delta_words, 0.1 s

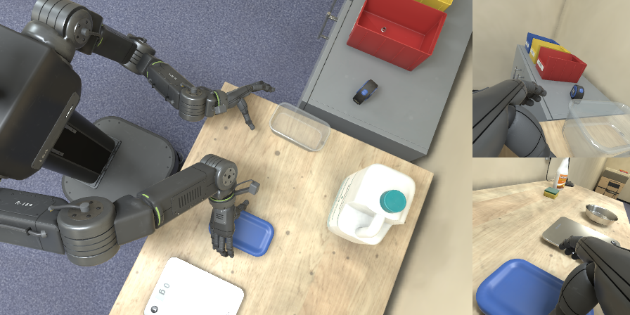R 14 977 11, 40 91 -15, -30 -3 -95, 81, tips 13 -28 92, 18 107 93, 3 107 93, -11 108 91, -25 102 74. L 80 992 336, 77 50 -39, -45 0 -89, 81, tips 13 22 98, 17 -100 98, 3 -100 99, -11 -101 96, -24 -97 79. Camera 1042, 1 98 20, 100 -1 0

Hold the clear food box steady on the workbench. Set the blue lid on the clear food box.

R down 3 tipaway 0t500500500m500500500l500501499 L left 2 down 3 ccw 1t500500500m500499500r500500500l500499499
